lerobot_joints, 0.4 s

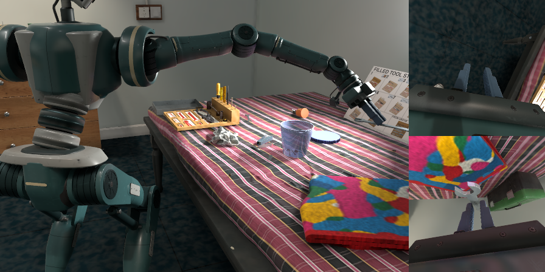R joints 113 63 118 38 0 35 59, 101 -935 240, -39 -64 -66, 85 -52 -1, 14. L joints 56 69 -58 118 65 -81 85, 459 314 182, 34 0 -94, 60 -77 22, 28. Torso joints 201. Base. Camera -1035 -599 575, 93 16 -34, 17 -98 0
{"right_j1.pos": 113.3, "right_j2.pos": 62.7, "right_j3.pos": 117.9, "right_j4.pos": 38.2, "right_j5.pos": 0.2, "right_j6.pos": 35.4, "right_j7.pos": 58.6, "right_grip.pos": 13, "left_j1.pos": 56.0, "left_j2.pos": 68.5, "left_j3.pos": -58.0, "left_j4.pos": 117.6, "left_j5.pos": 65.0, "left_j6.pos": -81.4, "left_j7.pos": 85.3, "left_grip.pos": 26, "t1.pos": 201.3, "forward.pos": 0.0, "left.pos": 0.0, "turn_left.pos": 0.0}

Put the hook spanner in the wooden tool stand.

{"right_j1.pos": 113.4, "right_j2.pos": 62.6, "right_j3.pos": 117.7, "right_j4.pos": 38.4, "right_j5.pos": 0.3, "right_j6.pos": 35.3, "right_j7.pos": 58.6, "right_grip.pos": 0, "left_j1.pos": 56.0, "left_j2.pos": 68.6, "left_j3.pos": -58.0, "left_j4.pos": 117.7, "left_j5.pos": 65.0, "left_j6.pos": -81.3, "left_j7.pos": 85.3, "left_grip.pos": 26, "t1.pos": 201.4, "forward.pos": 62.2, "left.pos": 60.7, "turn_left.pos": -9.0}
